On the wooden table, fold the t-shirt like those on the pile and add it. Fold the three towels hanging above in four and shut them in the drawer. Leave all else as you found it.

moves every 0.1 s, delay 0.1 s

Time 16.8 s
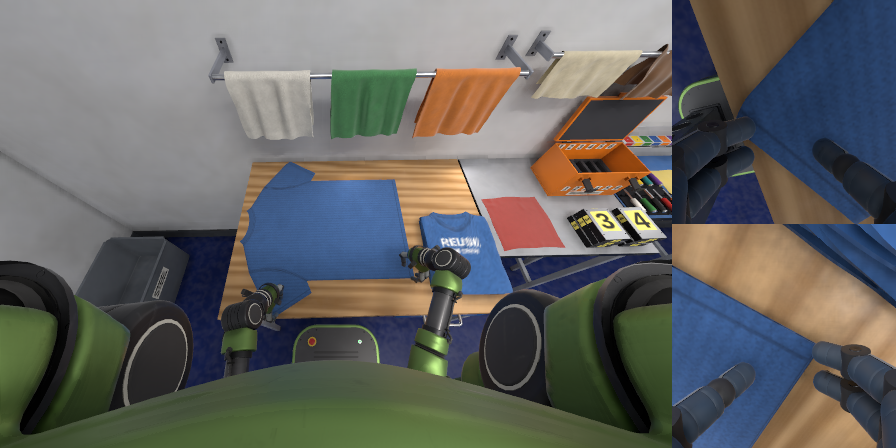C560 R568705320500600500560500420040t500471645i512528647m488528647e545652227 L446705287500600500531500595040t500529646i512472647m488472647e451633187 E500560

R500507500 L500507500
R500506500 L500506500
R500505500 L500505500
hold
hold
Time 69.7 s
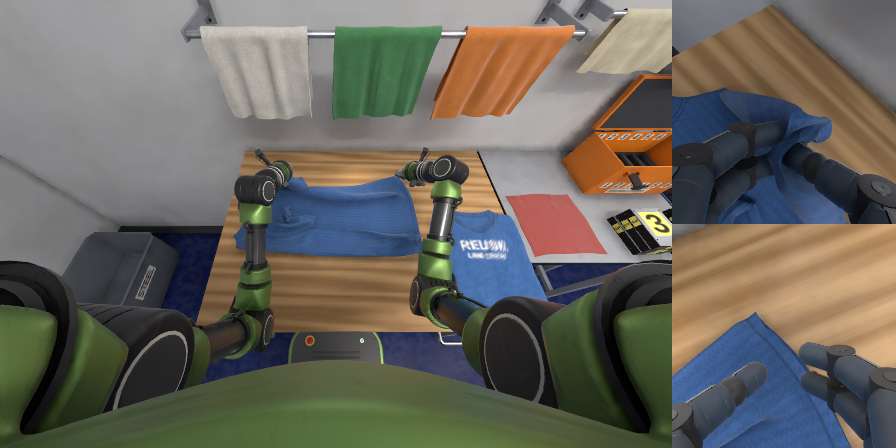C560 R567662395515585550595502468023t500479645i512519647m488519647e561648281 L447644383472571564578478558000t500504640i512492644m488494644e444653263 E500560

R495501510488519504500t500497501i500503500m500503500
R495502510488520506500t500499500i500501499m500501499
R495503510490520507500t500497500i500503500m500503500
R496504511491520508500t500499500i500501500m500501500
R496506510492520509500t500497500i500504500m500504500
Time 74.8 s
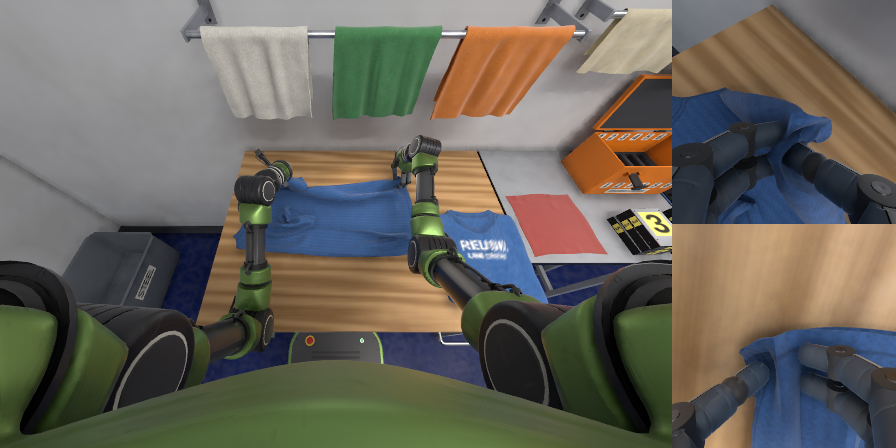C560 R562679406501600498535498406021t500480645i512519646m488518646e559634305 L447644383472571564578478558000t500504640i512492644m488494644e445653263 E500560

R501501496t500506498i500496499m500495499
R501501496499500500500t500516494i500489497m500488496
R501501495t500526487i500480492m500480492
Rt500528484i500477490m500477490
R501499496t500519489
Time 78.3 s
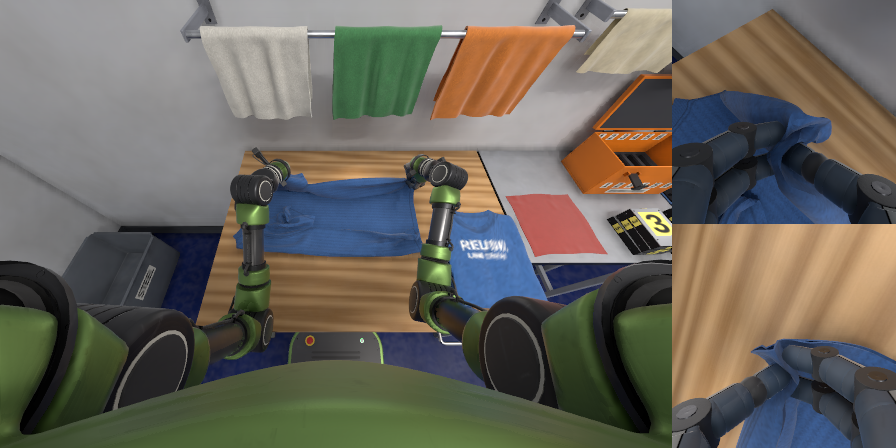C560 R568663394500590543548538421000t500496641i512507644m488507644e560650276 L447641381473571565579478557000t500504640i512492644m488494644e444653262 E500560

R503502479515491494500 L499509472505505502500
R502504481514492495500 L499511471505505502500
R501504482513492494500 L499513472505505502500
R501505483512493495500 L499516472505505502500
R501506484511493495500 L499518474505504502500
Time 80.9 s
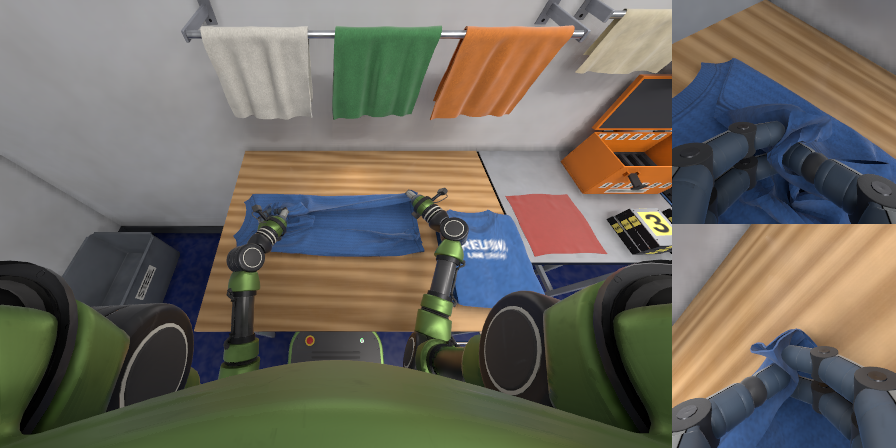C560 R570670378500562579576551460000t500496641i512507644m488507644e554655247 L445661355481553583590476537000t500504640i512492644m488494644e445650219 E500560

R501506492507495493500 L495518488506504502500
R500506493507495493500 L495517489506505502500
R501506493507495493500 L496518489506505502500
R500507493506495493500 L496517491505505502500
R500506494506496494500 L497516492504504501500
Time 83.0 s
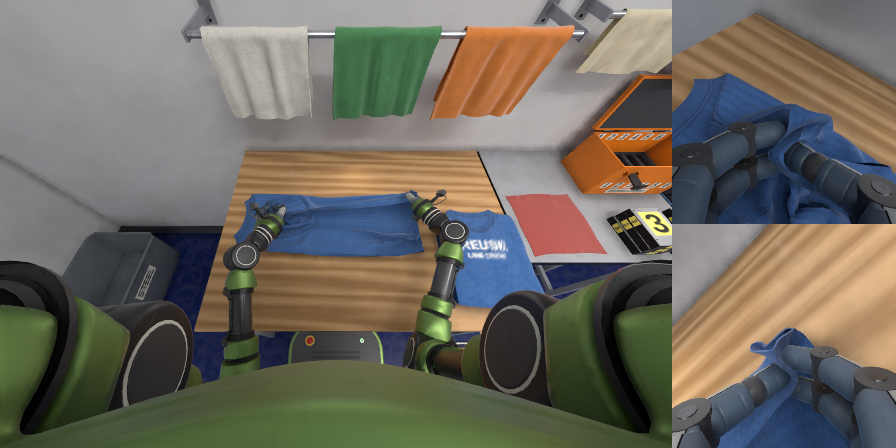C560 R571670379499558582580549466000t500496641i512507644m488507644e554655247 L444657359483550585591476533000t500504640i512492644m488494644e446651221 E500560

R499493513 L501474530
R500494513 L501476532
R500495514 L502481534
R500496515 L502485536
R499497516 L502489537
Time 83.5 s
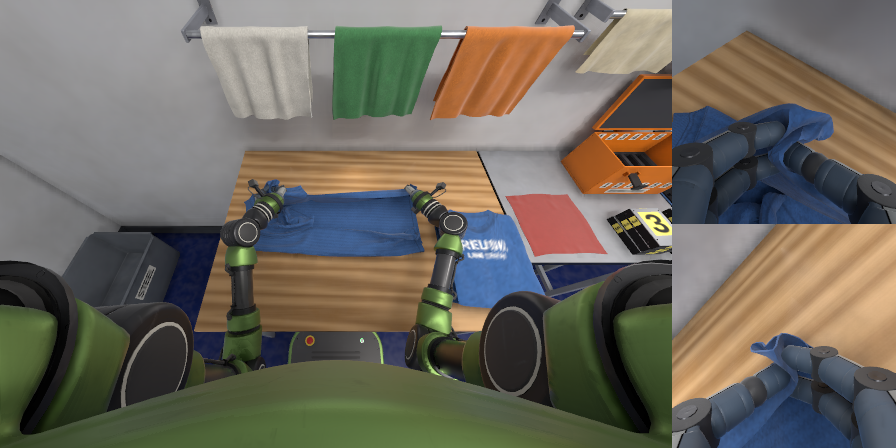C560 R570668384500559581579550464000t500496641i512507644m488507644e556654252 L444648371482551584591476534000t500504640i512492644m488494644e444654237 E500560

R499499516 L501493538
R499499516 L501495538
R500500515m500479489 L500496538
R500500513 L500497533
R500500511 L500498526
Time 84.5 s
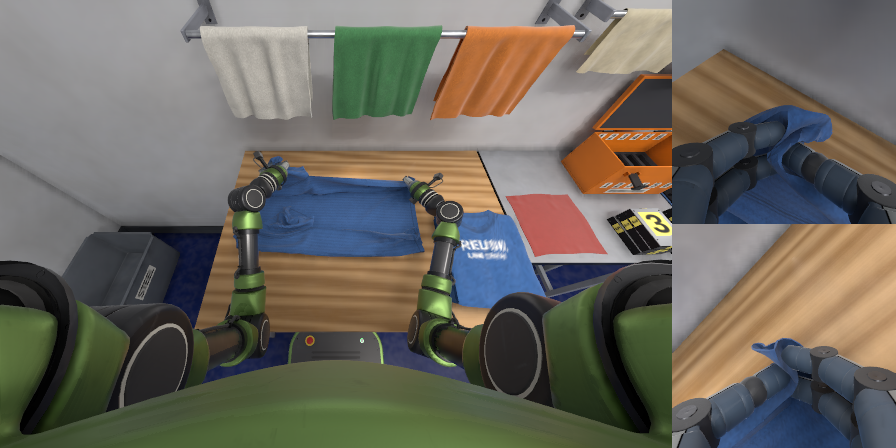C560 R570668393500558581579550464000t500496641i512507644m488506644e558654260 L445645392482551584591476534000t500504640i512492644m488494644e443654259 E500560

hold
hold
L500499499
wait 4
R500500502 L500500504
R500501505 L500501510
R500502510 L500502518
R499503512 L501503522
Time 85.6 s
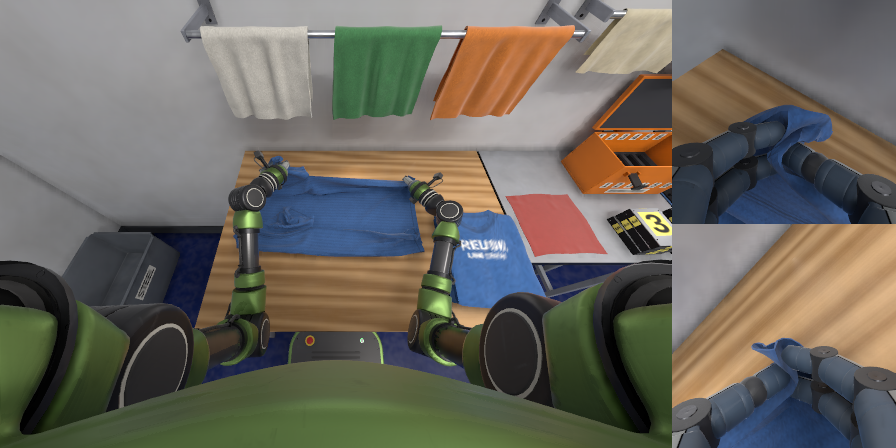C560 R570668394500558581579550464000t500496641i512507644m488506644e558653261 L445645394482551584591476534000t500504640i512492644m488494644e443653261 E500560

R500502506 L500504511
R500501497 L500504495
R500498488 L500503479
R500498483 L499502470
R500498482 L499501467
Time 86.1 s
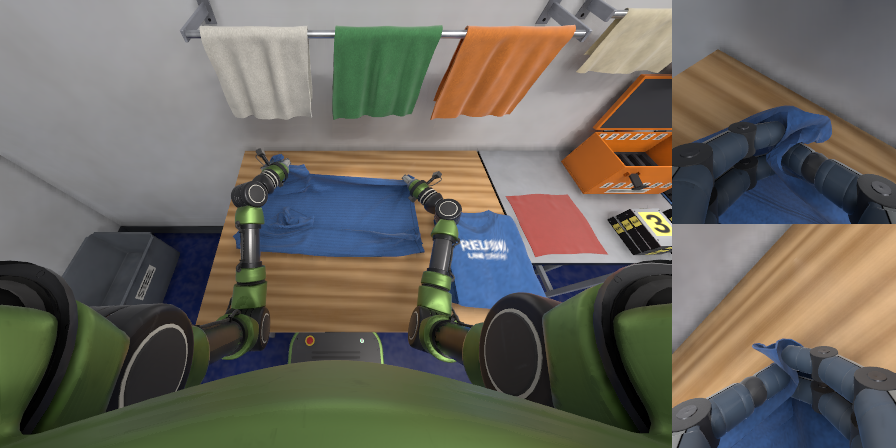C560 R570669395500558581579550464000t500496641i512507644m488506644e559653261 L445647396482551584591476534000t500504640i512492644m488494644e443653262 E500560

R501499483 L499503466
R501500485 L499506467
R501501487 L499508467
R500501488 L498511468
R500501489 L498512468
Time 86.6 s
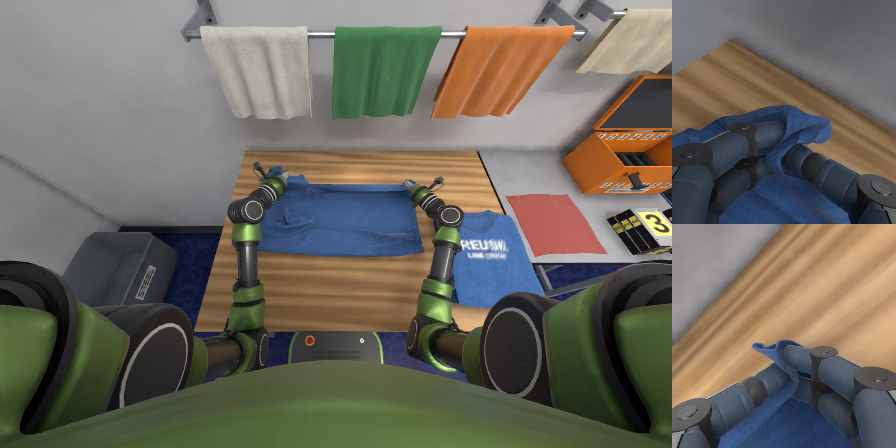C560 R570669390500558581579550464000t500496641i512507644m488506644e557654257 L445648384482551584591475534000t500504640i512492644m488494644e443654250 E500560

R500502489 L498514469
R501502490 L498516470
R501503490 L498518472
R501503490 L499520473i500521489
R500504490 L499521474
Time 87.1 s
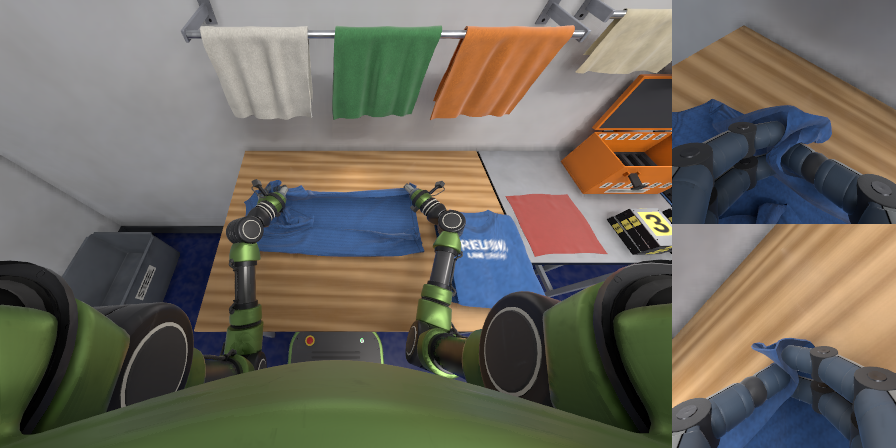C560 R571670386500558581579550464000t500496641i512507644m488506644e556654253 L444654373482550584591476534000t500504640i512492644m488494644e444654237 E500560

R500504490 L499523475
R500505490 L499524476
R500505491 L499525477
R500506490501499498500 L499526479503502501500
R500507490503497496500 L498527480505505502500
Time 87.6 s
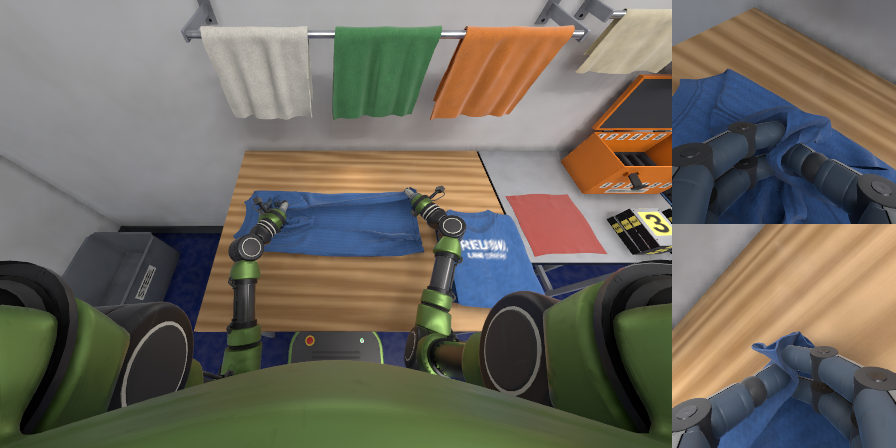C560 R571672383500558581579550464000t500496641i512507644m488506644e555655250 L444663364482550584591475534000t500504640i512492644m488494644e445652225 E500560

R500507491504497495500 L498525483507506503500
R500506492504497495500 L498520487507506503500
R500504495503498497500
L499506495
hold
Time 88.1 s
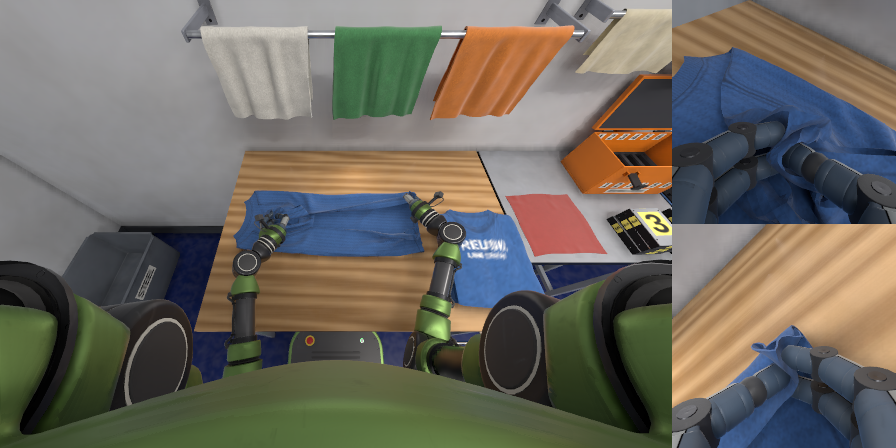C560 R571674380500555583583547469000t500496641i512507644m488506644e554655248 L444672358486544589593476526000t500504640i512492644m488494644e448650218 E500560

hold
hold
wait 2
R500501494 L500501497
R500502490t500521488i500482491m500481490 L500502494t500479487i500520490m500518490
R500502489t500517491i500485493m500484492 L500502493t500482490i500518492m500516492
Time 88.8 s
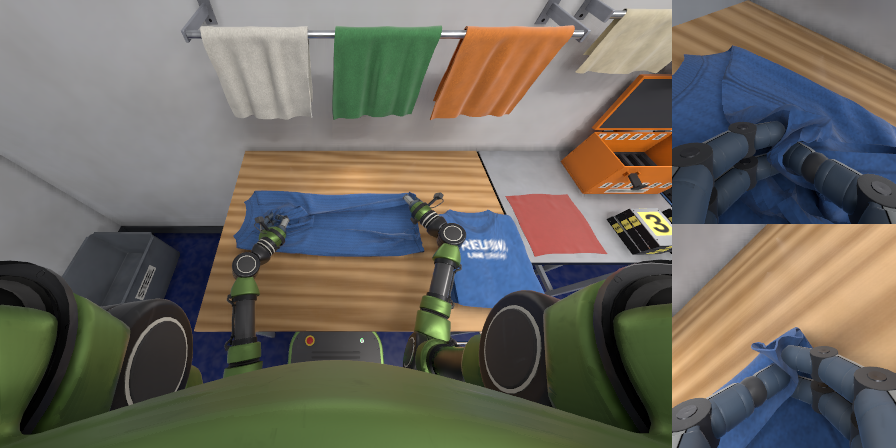C560 R571675379500555584583547470000t500496641i512507644m488506644e554655247 L443673357487543589594476526000t500504640i512492644m488494644e448650218 E500560

R500501491t500516492i500486494m500485493 L499501494t500483490i500517492m500515492
R500500494t500510495i500490496m500490495 L499500495t500489494i500512495m500510495
R500499496t500497501i500501500m500501499 Lt500502501i500500499m500498500
Rt500488504i500508502m500509502 L500499496t500512504i500492502m500490502
R500498497t500487504i500509502m500509502 L500499496t500514505i500490502m500489502
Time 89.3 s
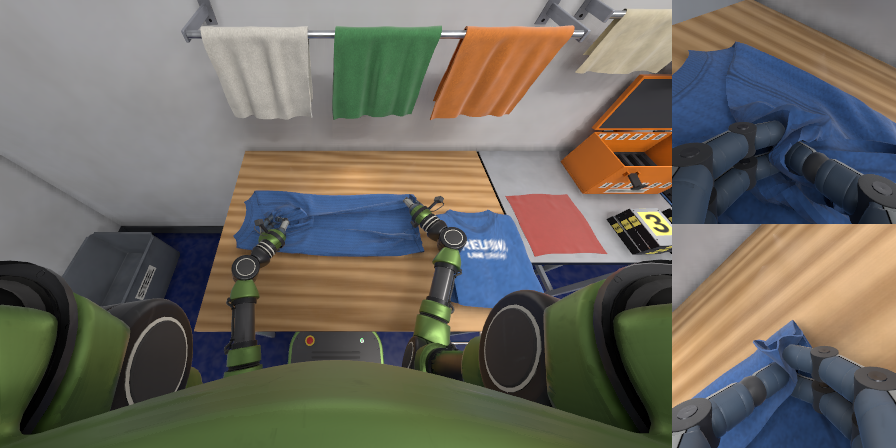C560 R571675377500555584583547470000t500494642i512508645m488508645e553655245 L443673355486543589594476526000t500506641i512492644m488493644e448649216 E500560

R500498497t500484504i500512502m500512502 L500499496t500516504i500488502m500487502
R500498497t500493502i500506501m500506501 L500499496t500508502i500493501m500493501
R500498497t500494500i500507500m500507500 L500498495t500506500i500494500m500494500
R500497497i500503500m500504500 L500498495i500496500m500496500
R500495495t500495500i500506500m500506500 L500496493t500504500i500495500m500495500
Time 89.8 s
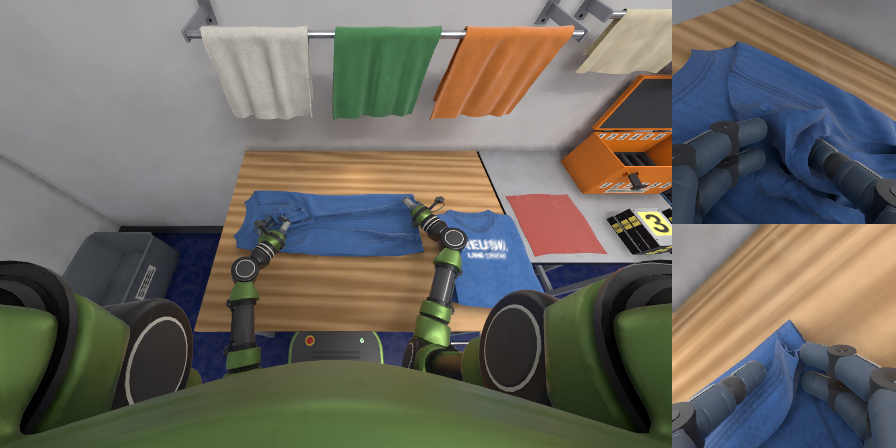C560 R571675376500555584583547470025t500478646i512520647m488520647e553655244 L443673354487543589594476526027t500523646i512479646m488479646e449649215 E500560

R500492493t500497500i500503500m500503500 L501494491t500504500i500496500m500496500
R499488489t500494500i500506500m500506500 L501491487t500505500i500495500m500494500
R499484485t500497500i500503500m500503500 L502487484m500496500
R498481481499500500500t500495500i500506500m500506500 L503483481499500500500t500505500i500495500m500495500
R498477479498499500500i500504500m500503500 L504480480498500500500i500496500m500496500
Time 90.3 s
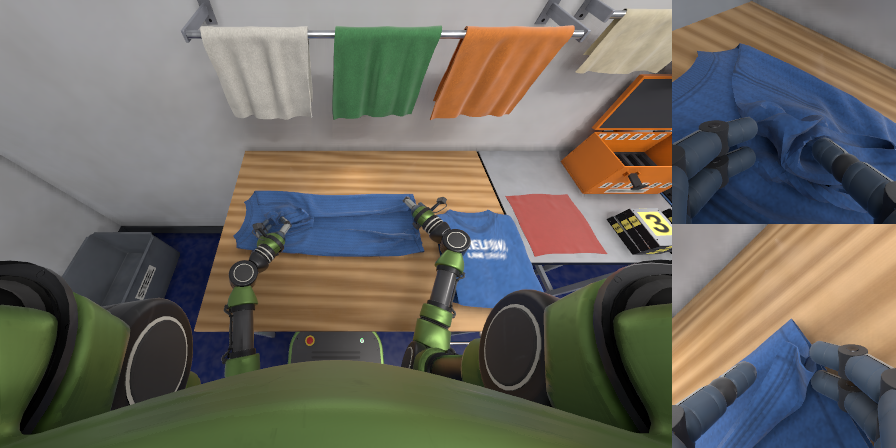C560 R571671372500555584583547470038t500472646i512527647m488527647e552654242 L444670350487543589594476526039t500529646i512473646m488472646e450648211 E500560

R498474479495499500500t500496500i500504500m500504500 L506477481495500500500t500503500i500496500
R498473479492500500500t500497500i500503500m500503500 L509475482492500500500t500502500m500497500
R498472478490500500500 L511474484490500500500
R498472478489500500500t500498500i500502500m500502500 L512473485490500500500t500502500i500498500
R498472478490500500500 L513472485490500500500i500499500
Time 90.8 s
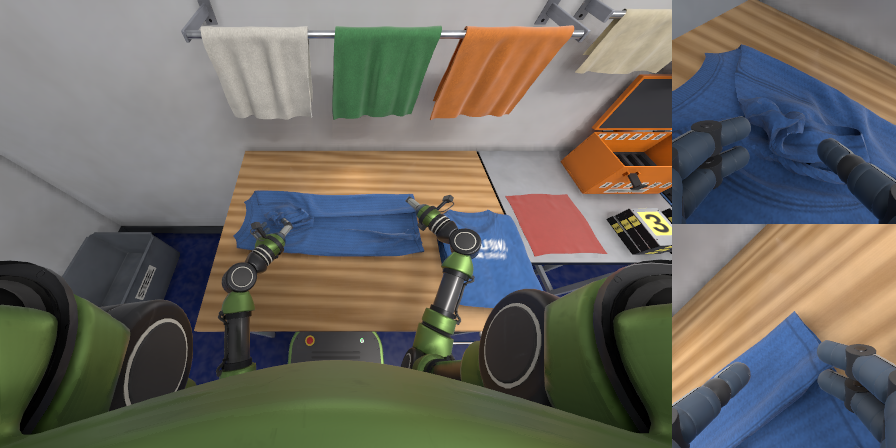C560 R570662364499561579583544466047t500467646i512532647m488532647e550654238 L447661343487551585594479527047t500533646i512468646m488468646e449645206 E500560

R498472479490500500500 L513473486491500500500t500501500
R498476482492500500500 L512476488492500500500
R498480486494500500500 L509481490494500500500
R499487491 L506488494
R499493495498500500500 L503493496
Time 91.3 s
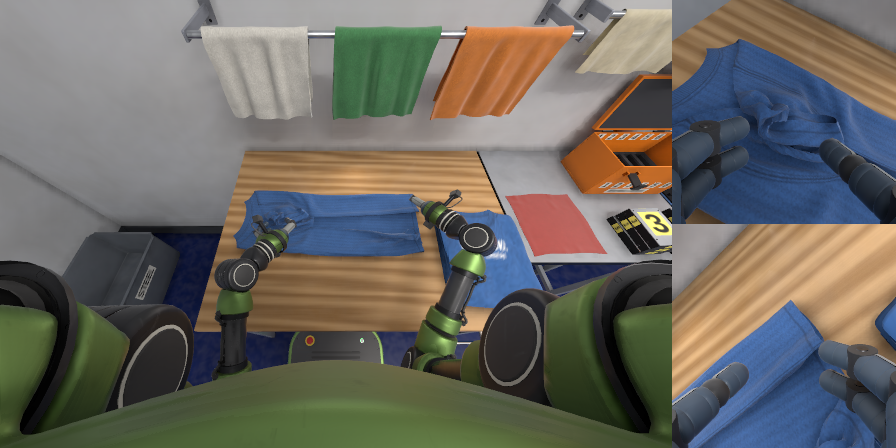C560 R569653357499570572583540462049t500466646i512533647m488532647e550654239 L452653339487560579594482529049t500534645i512468646m488468646e445646206 E500560

L501497498
hold
R500499499
hold
L500500500499500500500
L500502504496501499500
L499505509493502499500t500499500i500501500m500501500
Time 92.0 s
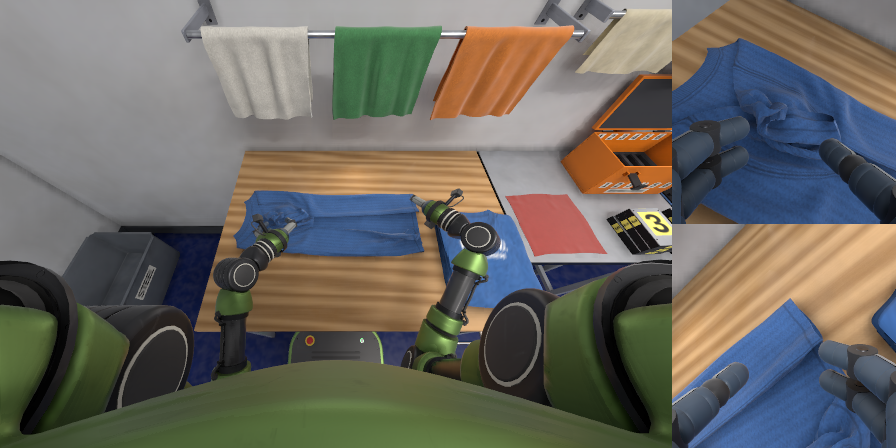C560 R569652357499571571583540461049t500466646i512533647m488532647e550654239 L452652338487560579594482530049t500534645i512468646m488468646e444646206 E500560

L498509515487504499500m500501500
L497512521483506500500
L496513525479507500500
L496514526478507500500t500499500
L496514527477507499500t500496499i500503500m500503500
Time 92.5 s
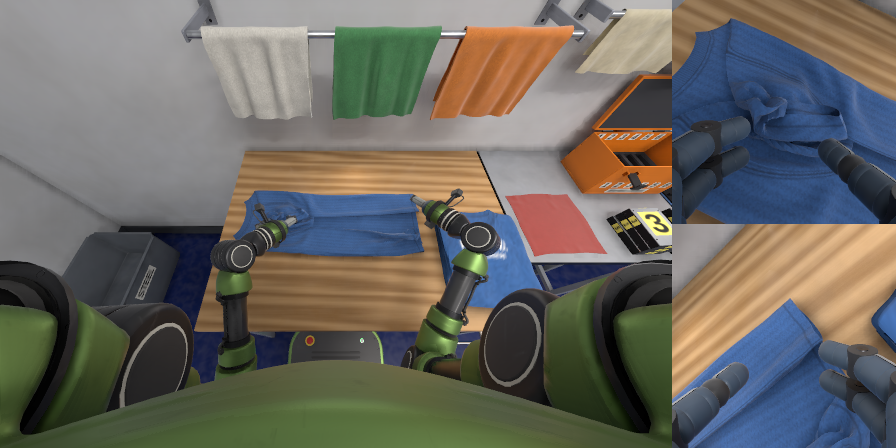C560 R569652357499571571583540461049t500466646i512533647m488532647e550654239 L452655344491572568595486527048t500533646i512468646m488468646e445651222 E500560

L496514526477507499500t500499500i500501500m500501500
L496514527477507499500t500495499i500504499m500504499
L496513526477507500500t500499500i500501500m500501500
L497511523480507500500t500501500m500500501
L498508518484505500500i500499501m500499501
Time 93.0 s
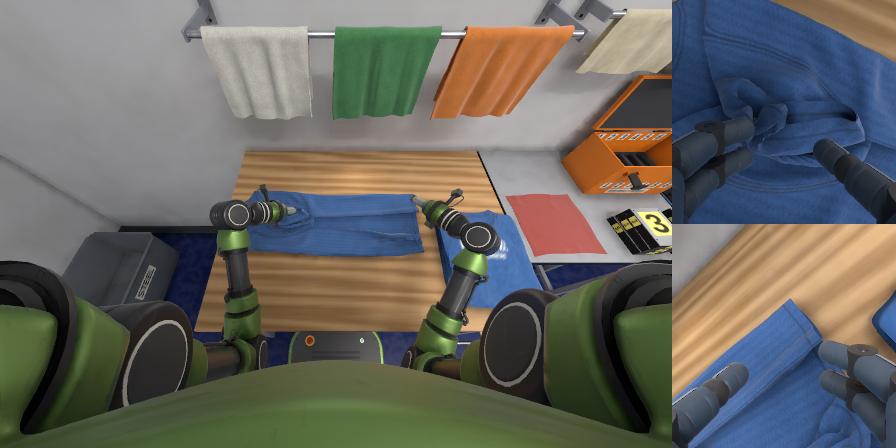C560 R569652356499571571583540461049t500466646i512533647m488532647e550654239 L450662354498590544597492521041t500529645i512471646m488471646e443654250 E500560

L499505511490503500500
L499502505
L499500501498501500500
hold
hold
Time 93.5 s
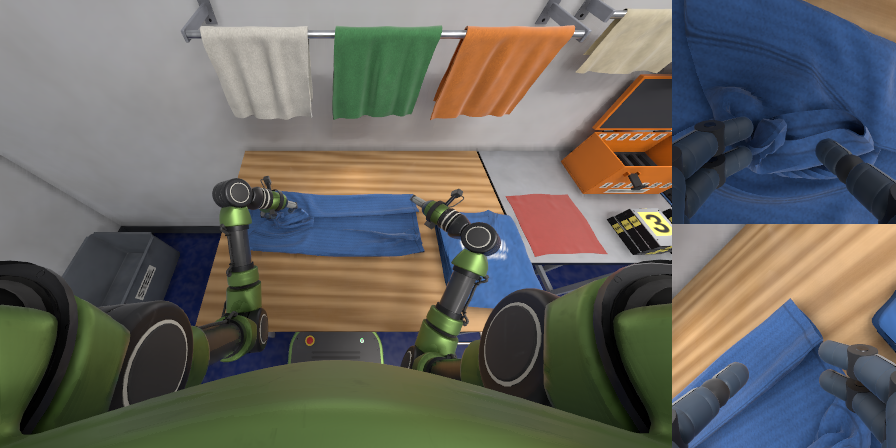C560 R569652356499571571583540461049t500466646i512533647m488532647e550654239 L450664358499595531598495518044t500531645i512470647m488470647e442653262 E500560

hold
L500502500
L500504500i500501499m500501499
L499507500t500499501i500501500m500501500
L498509501t500500501
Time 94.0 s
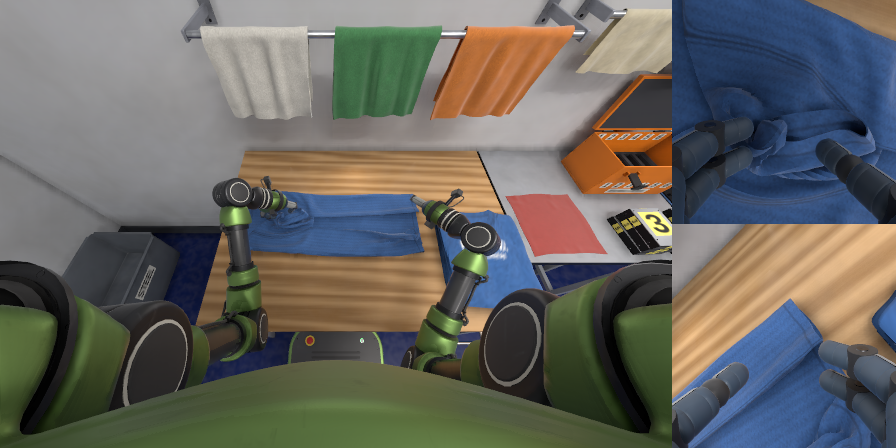C560 R569652356499571571583540461049t500466646i512533647m488532647e550654239 L450665358500595531598495517043t500531645i512471647m488471646e442653262 E500560

L497510502t500496499i500504499m500504499
L497511502t500499500i500501500m500501500
L497511502t500499500
L498511501
L498510501
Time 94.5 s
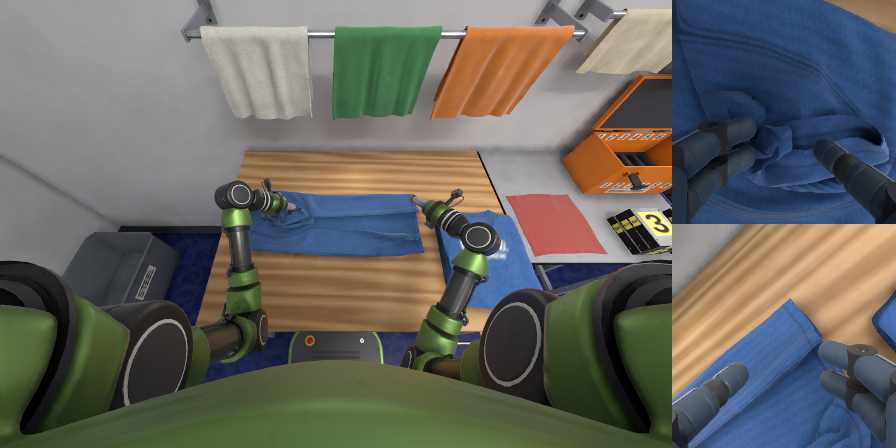C560 R569652356499571571583540461049t500466646i512533647m488532647e550654239 L449669359500595531598495517040t500529646i512472647m488472647e441653262 E500560

L498508501
hold
hold
hold
Lt500496500i500504500m500504500
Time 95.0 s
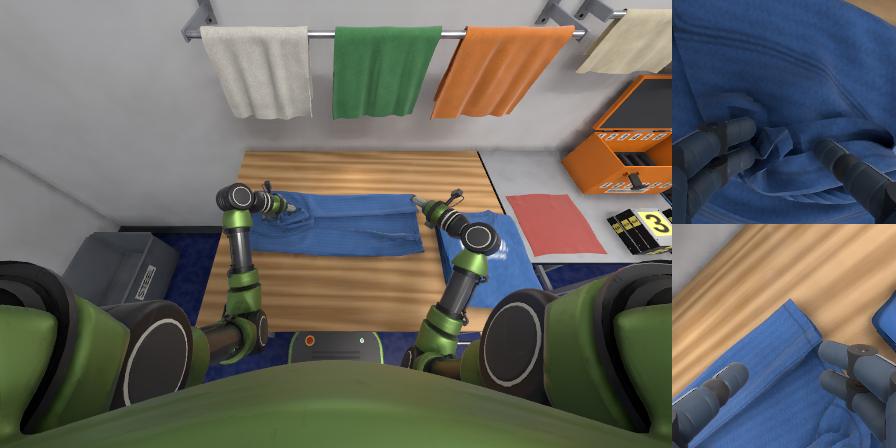C560 R569652356499571571583540461049t500466646i512533647m488532647e550654239 L448672360500595531598495517040t500529646i512472647m488472647e442653261 E500560

Lt500487497i500510498m500510498
Lt500474490i500520494m500520494
Lt500468484i500526490m500526490
Lt500476488i500521492m500521492
Lt500490497i500511497m500512497
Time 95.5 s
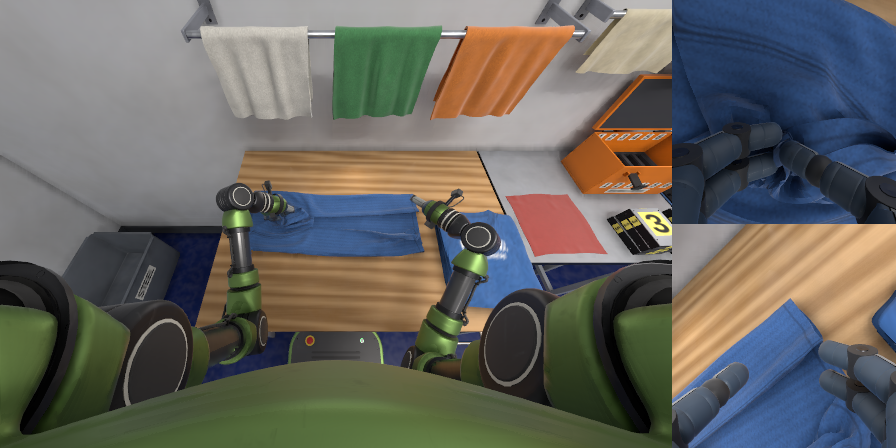C560 R569652356499571571583540461049t500466646i512533647m488532647e550654239 L448672360500595531598495517000t500504636i512492641m488490642e442653261 E500560

Lt500492498i500509498m500512497
Lt500490496i500511496m500513495
Lt500486493i500514494m500516493
Lt500483491i500516492m500519491
Lt500483490i500517492
Lt500482490i500517492m500520490
hold
Lt500482489i500518491m500521489
Lt500481488
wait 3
L500498497503500500500
L500496494505500500500
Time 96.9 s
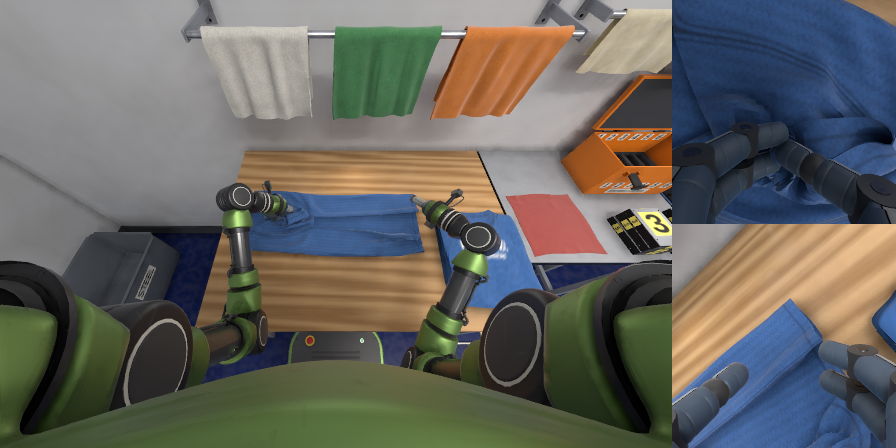C560 R569652356499571571583540461049t500466646i512533647m488532647e550654239 L448672360500595531598495517000t500503639i512494643m488492644e442653261 E500560

L499494489510500500500
L499493486513500500500
L498495483516500500500
L498495482517500500500
L498497481518500500500
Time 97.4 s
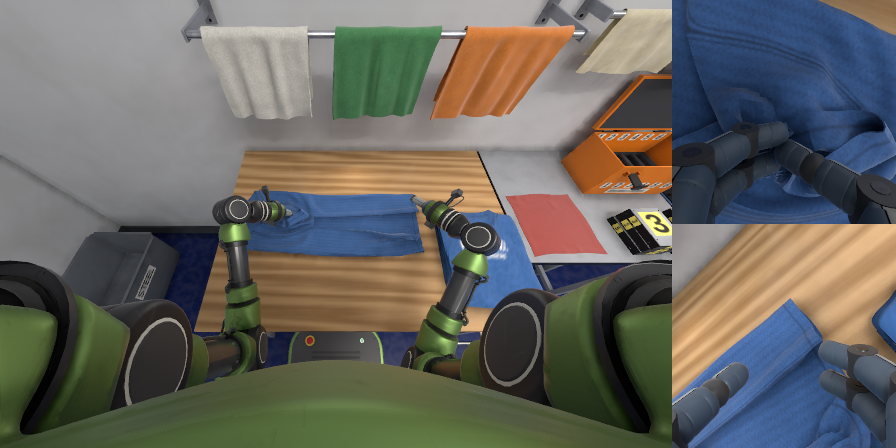C560 R569652356499571571583540461049t500466646i512533647m488532647e550654239 L448670356500590544598493516000t500503639i512494643m488492644e443654252 E500560

L498498480518500500500i500518490
L498500480518500500500
L498502480517500500500m500521489
L497505481516499500500
L497506481515499500500
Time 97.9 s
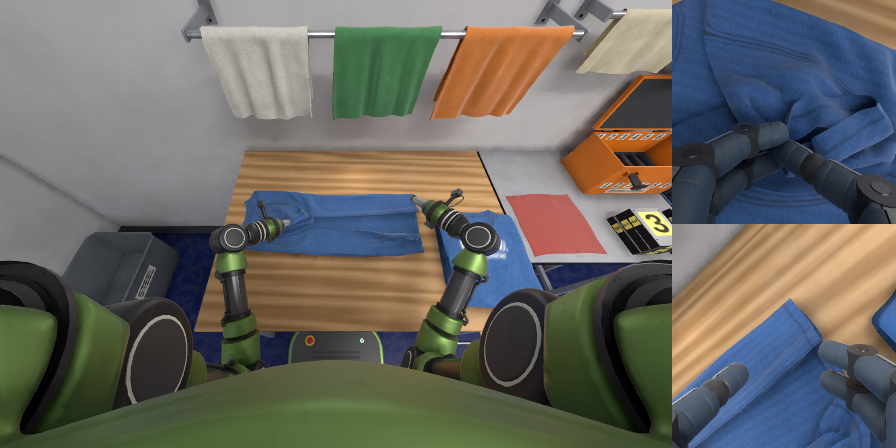C560 R569652356499571571583540461049t500466646i512533647m488532647e550654239 L447670349500577563598489514000t500503639i512494643m488492644e446654232 E500560

L498508482515500500500
L498509483514500500500
L498508487511500500500m500521489
L498505490507500500500
L499503495504500500500
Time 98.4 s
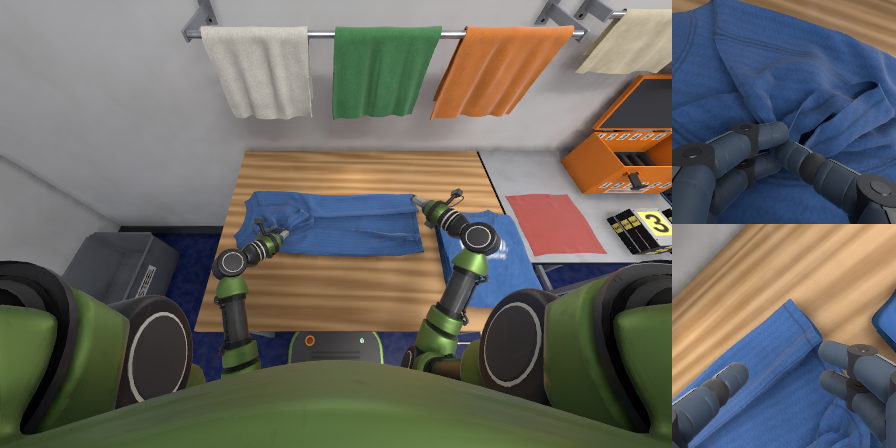C560 R569652357499571571583540461049t500466646i512533647m488532647e550654239 L446672344499565576598487512000t500503639i512494643m488492644e451650217 E500560

L500501497i500519490
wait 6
L500500499
L500500498
hold
hold
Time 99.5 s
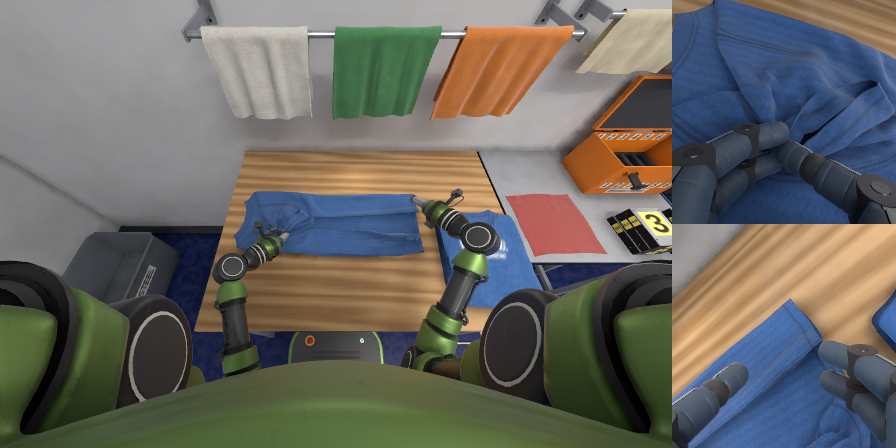C560 R569652357499571571583540461049t500466646i512533647m488532647e550654239 L446673343499563578598486512000t500503639i512495643m488493645e452649215 E500560

hold
Lt500482490i500517491m500519490
L499500500499500500500t500485492i500514493m500517491
L499500500498499499500t500491496i500509496m500511494
L500499500t500505502i500498500m500500499
L500499500497499499500t500516506i500488503m500490502
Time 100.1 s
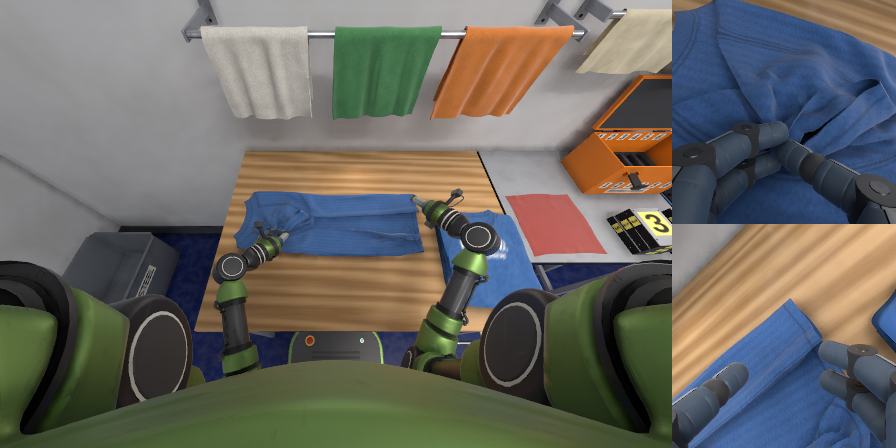C560 R569652357499571571583540461049t500466646i512533647m488532647e550654239 L446673343499564577598486512000t500503640i512494644m488492645e452649215 E500560

L500498500497499499500i500489503m500491502
L500498499497499499500t500517504i500485502m500487502
L500498498497499499500t500506501i500494500m500495500
L500498498497499499500t500508500i500492500m500492500
L500496498496499499500t500503500i500497500m500496500
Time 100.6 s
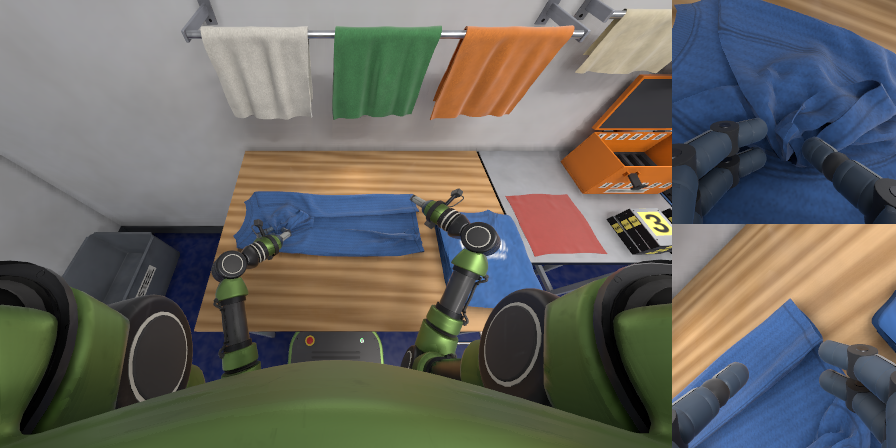C560 R569652357499571571583540461049t500466646i512533647m488532647e550654239 L446673343499567574598485514024t500522646i512480646m488480647e452649216 E500560

L500492497494500500500t500508500i500492500m500492500
L499487497490501501500t500504500i500496500m500496500
L498479497487503502500t500507500i500493500m500493500
L498474499484504503500t500503500i500496500m500496500
L498471505482505504500t500504500i500496500m500496500
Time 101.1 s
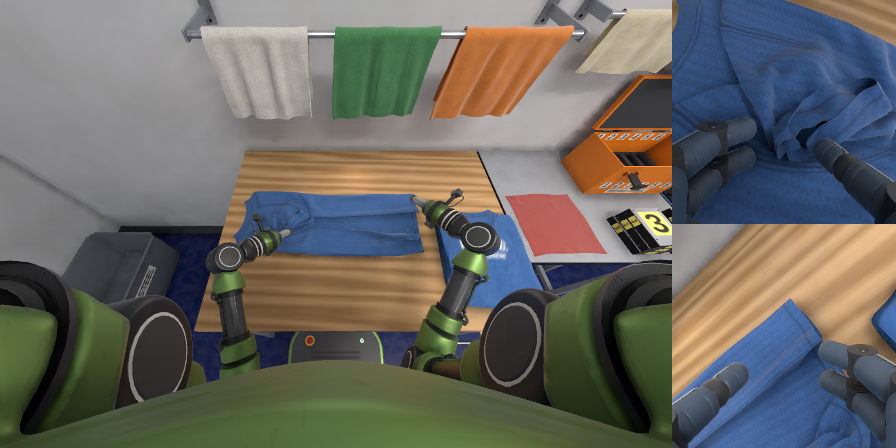C560 R569652357499571571583540461049t500466646i512533647m488532647e550654239 L446669342500575567598487514042t500530646i512471647m488471647e450651220 E500560

L498473512481506504500
L498477516483506504500
L498483516487505504500m500499500
L499489511492503502500
hold
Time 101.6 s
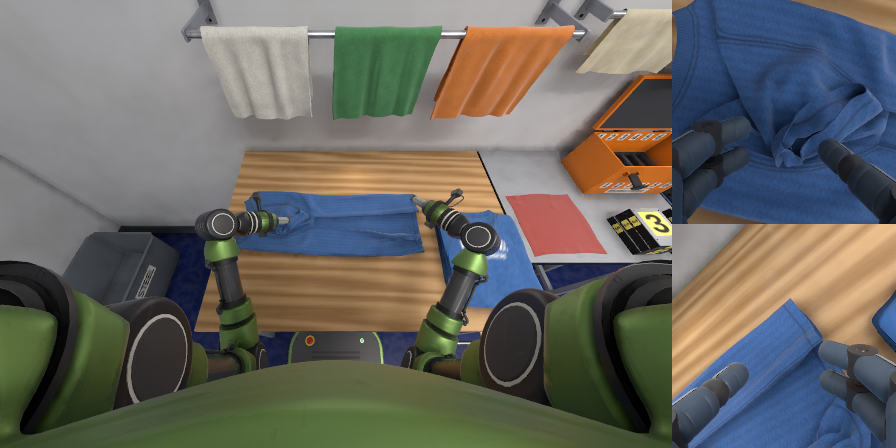C560 R569652356499571571583540461049t500466646i512533647m488532647e550654239 L446660346500587549599495509047t500533645i512469647m488469647e445654241 E500560

hold
hold
hold
hold
L500499499
R500494499e500495500 L500494499e500495501
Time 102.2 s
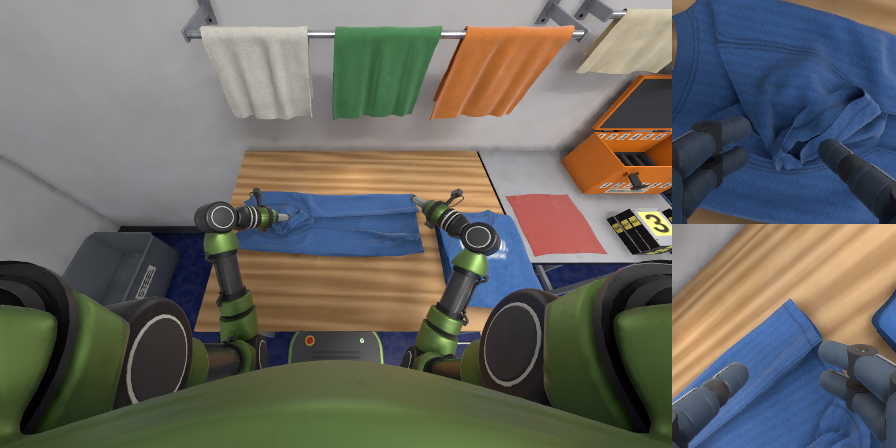C560 R569652356499571571583540461049t500466646i512533647m488532647e550654239 L446659347500588547600496509047t500533645i512469647m488468647e443655246 E500560

R500486499e500487500 L500486499e500487501
R500476499e500479501 L500476499e500479502
R500470499e501474501 L500470499e499474503
R500468499e501472502 L500467499e499472503
R500471499e500471500 L500471499e500471501
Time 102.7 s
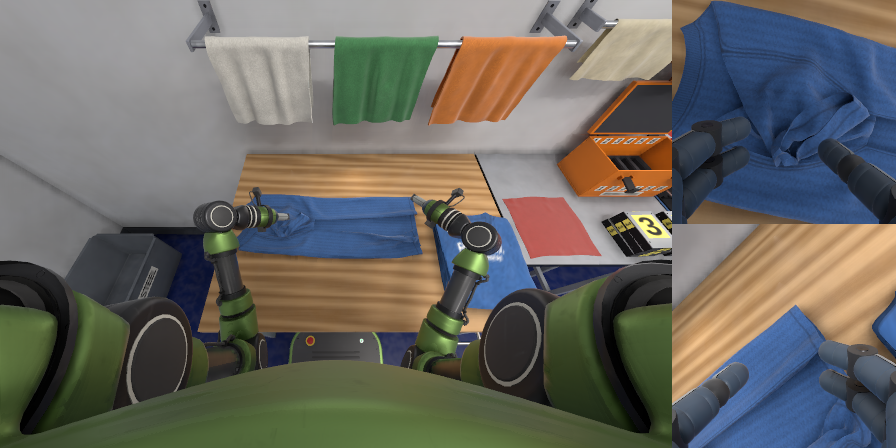C560 R569651356499571571583540461049t500466646i512533647m488532647e550655239 L446658347500588547600496509047t500533645i512469647m488468647e443656247 E500560

R500478499e499474498 L500478499e500475498
R500488499 L500488499
hold
hold
hold
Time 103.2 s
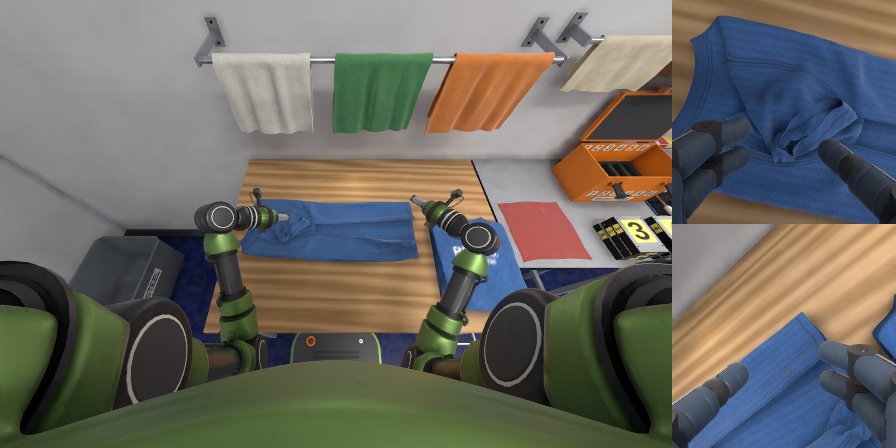C560 R569652356499571571583540461049t500466646i512533647m488532647e550654239 L446659347500588547600496509047t500533645i512469647m488468647e443655247 E500560

hold
B499504500
B497515500
B493530500
L495500498500500500500 B490544500
B489553499
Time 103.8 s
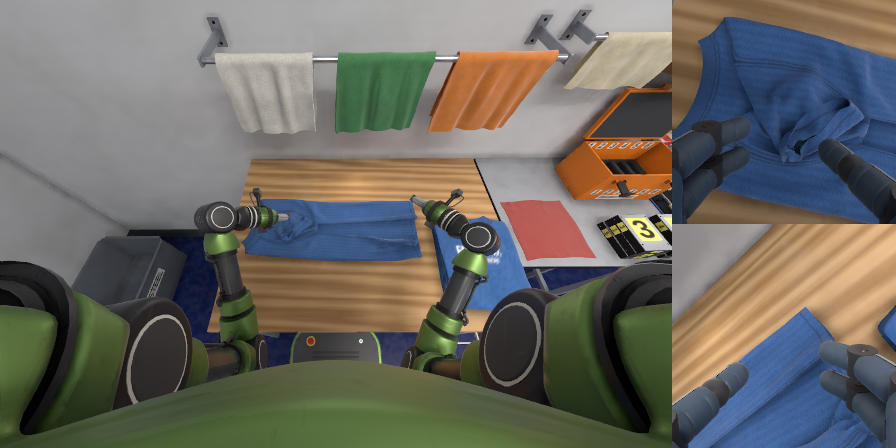C560 R568652356499571571583540461049t500466646i512533647m488532647e547654238 L444659347499588547600496509047t500533645i512469647m488468647e440655246 E500560

B488556499
B489553500
B490544500
B494530500
B497513500
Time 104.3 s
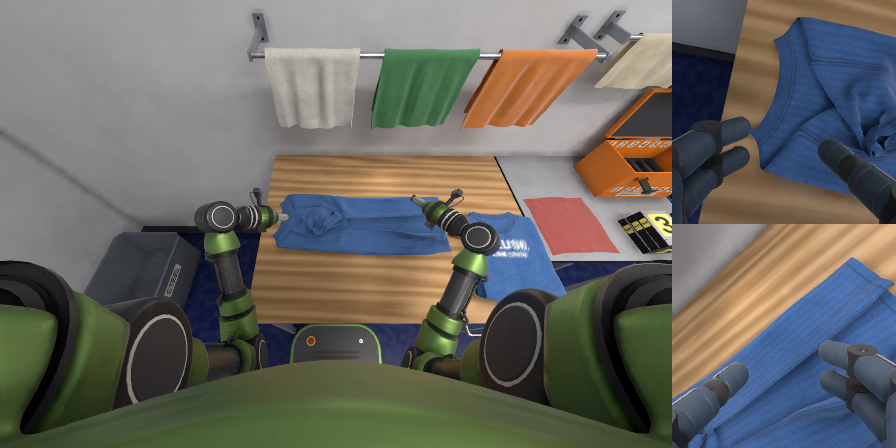C560 R570651357500571571583539461049t500466646i512533647m488532647e552654240 L446659347500588547600496509047t500533645i512469647m488468647e446655247 E500560

hold
hold
hold
hold
hold
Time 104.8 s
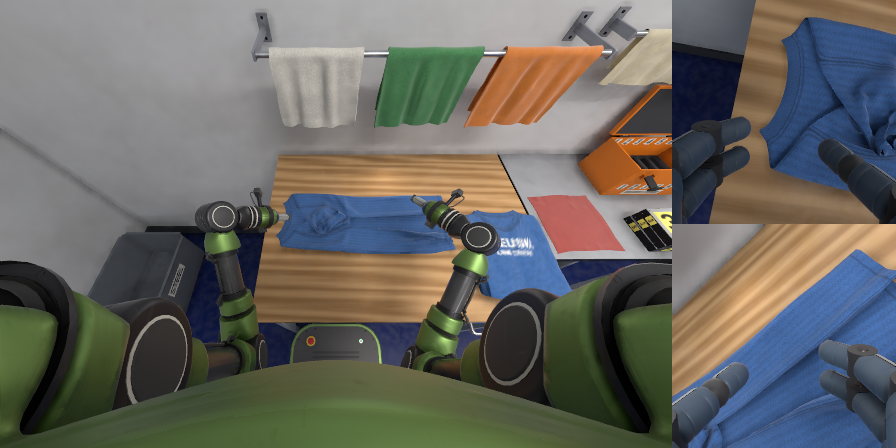C560 R569652356499571571583540461049t500466646i512533647m488532647e549654239 L445659347499588547600496509047t500533645i512469647m488468647e442655246 E500560

hold
hold
hold
hold
R500495499e500495500 L500495499e500495500
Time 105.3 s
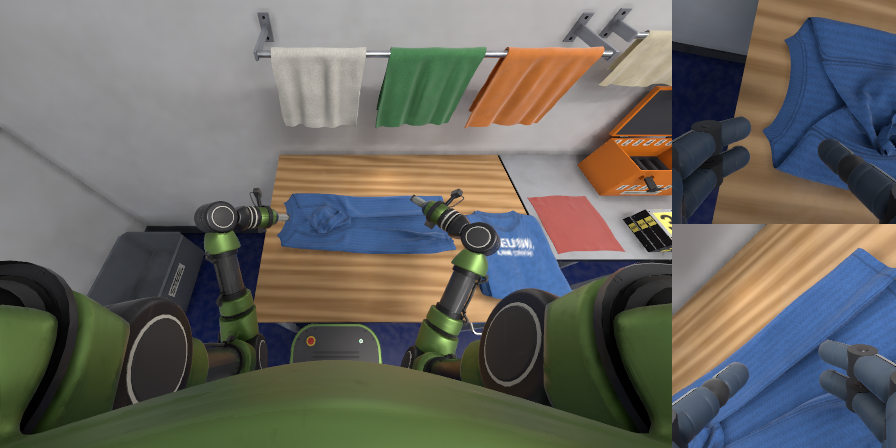C560 R569652356499571571583540461049t500466646i512533647m488532647e550654239 L446659347499588547600496509047t500533645i512469647m488468647e444655247 E500560

R499487499e500488500 L499487499e500488500
R499478499e500479500 L499479499e500479500
R500475499e500475500 L500475499e500475500
R500478499e500478500 L500478499e500478500
hold
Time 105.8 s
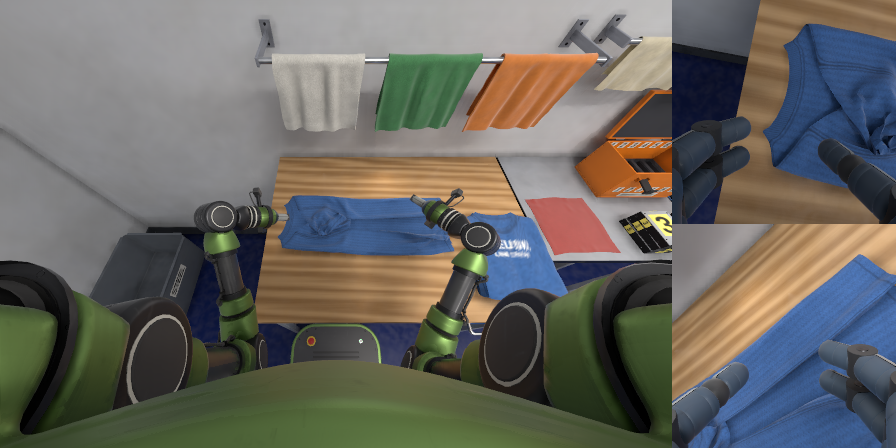C560 R569651356499571571583540461049t500466646i512533647m488532647e550654239 L445659347499588547600496509047t500533645i512469647m488468647e443655247 E500560

hold
hold
hold
R491499497499498499500 L500501504
R481500496497497498500 L501503511499501500500
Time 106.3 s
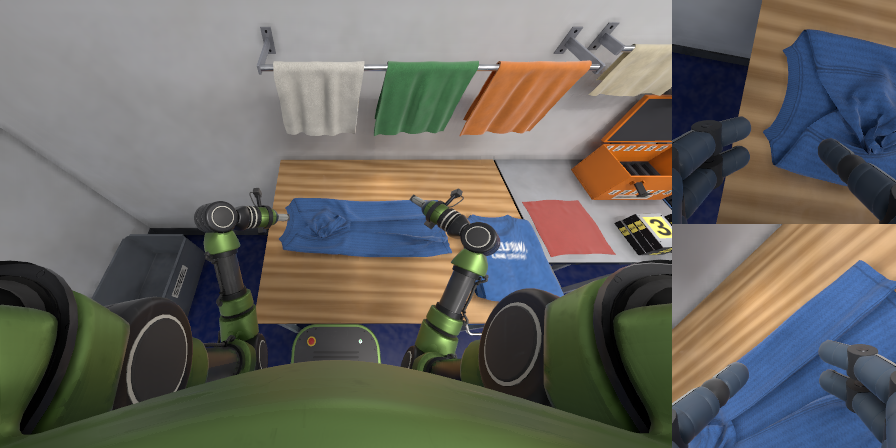C560 R569652356499571571583540461049t500466646i512533647m488532647e550654239 L445659347499588547600496509047t500533645i512469647m488468647e443655247 E500560

R466502494494494496500 L501507520498502501500
R454503493492492494500 L501510527497503501500
R445505492490490493500 L501512532496503501500
R442505491490489493500 L501513534496503501500
R441506491490489493500 L502513533496504502500
